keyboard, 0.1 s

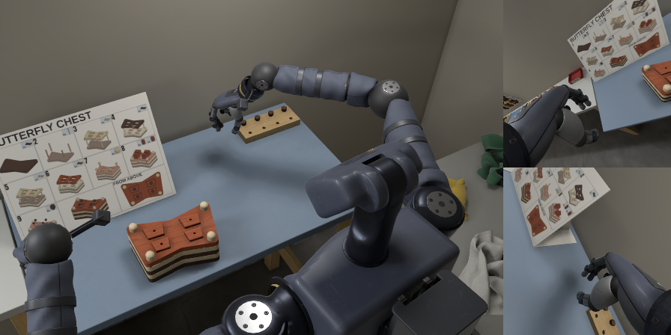R -62 1001 1164, 0 100 -1, -92 0 39, 31, tips 15 24 124, 24 70 125, 6 70 125, -10 40 66, -22 39 60. L -375 895 613, 0 100 0, 66 0 -75, 50, tips 15 -14 124, 23 -79 126, 6 -80 125, -10 -41 66, -21 -39 59. Base. Camera 1147, 1 71 71, 100 -1 0

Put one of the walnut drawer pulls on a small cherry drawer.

R> d7 f1 w23 e4 L> x1
